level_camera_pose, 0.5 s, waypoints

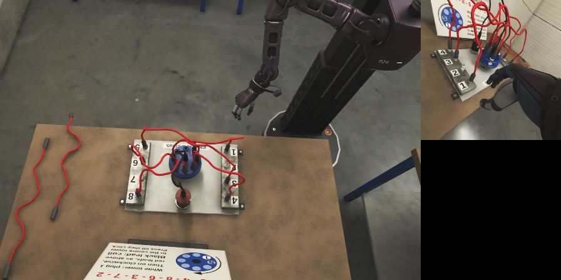R 223 1066 639, 6 97 -24, -89 -6 -45, 34, tips 12 16 105, 20 63 106, 5 62 105, -8 33 55, -18 33 50. Base. Camera 2069, 7 90 44, 100 -8 0
R556766410506597476411494455034t500500500i500500500m500500500r500500500l500500500 B500500500

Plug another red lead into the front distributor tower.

R556757416500600507417504445034l500500499
